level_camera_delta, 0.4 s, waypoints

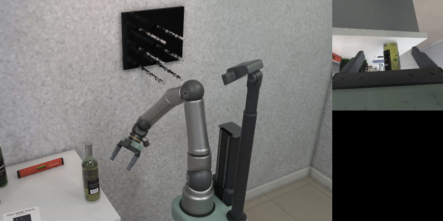R -195 1073 1548, -49 69 -53, 72 -2 -69, 110. Base. Camera 1179, 1 45 89, 100 -2 0

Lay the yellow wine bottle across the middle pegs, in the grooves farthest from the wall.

R440483430481495520500
